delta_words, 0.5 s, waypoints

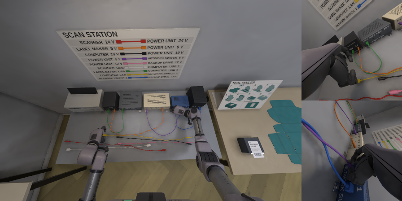R 225 896 308, -9 79 60, -98 -16 8, 1, tips 18 36 108, 22 57 108, 5 45 63, -12 43 56, -28 40 51. L -333 767 71, -2 100 10, 20 10 -98, 13, tips 16 -27 108, 23 -66 109, 5 -43 74, -11 -40 66, -27 -38 59. Base. Head 0 66. Camera 934, 0 91 41, 100 0 0

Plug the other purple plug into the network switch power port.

R right 1 up 1 away 2 tipaway 1 close 1t502524484i498479485m500500500r500500500l500501500 L away 3 tipaway 0 close 1t499500500i500500500m500500499r500500500l500500500 B500500500
